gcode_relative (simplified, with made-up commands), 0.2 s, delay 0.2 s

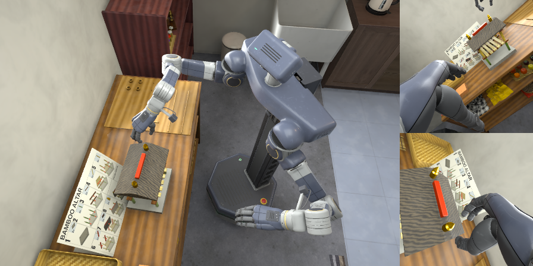R 568 -86 374, 8 -4 -100, 96 26 6, 41, tips 15 19 124, 24 75 125, 6 75 125, -10 41 65, -21 40 59. L 313 410 395, 19 -15 -97, -77 60 -24, 96, tips 15 12 123, 21 -106 124, 4 -106 125, -13 -107 122, -28 -104 102. Base. Camera 590 567 1374, -21 -49 -85, -92 39 0

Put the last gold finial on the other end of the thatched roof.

T1 G91 G1 X-33.5 Y-26.1 Z5.7 A0.0 B0.0 C0.0 S69.8
T2 G91 G1 X-0.2 Y-0.4 Z0.2
